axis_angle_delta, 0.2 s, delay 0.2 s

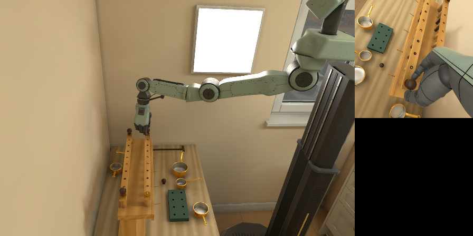R 780 -109 351, -5 -39 -92, 12 91 -40, 19, tips 20 30 149, 20 83 150, 8 52 90, -13 48 79. Base. Camera 571 1096 1147, 3 -86 -51, -100 -7 5

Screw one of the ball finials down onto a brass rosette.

position: -0.2 0.1 0.0; rotation: -0.02 -0.01 1.00 36.9; gripper: 1.8; thumb: 0.0 0.0 0.0; index: -0.1 0.0 0.0; middle: 0.0 0.0 0.0; ring: 0.0 0.0 0.0
base: 0.0 0.0 0.0
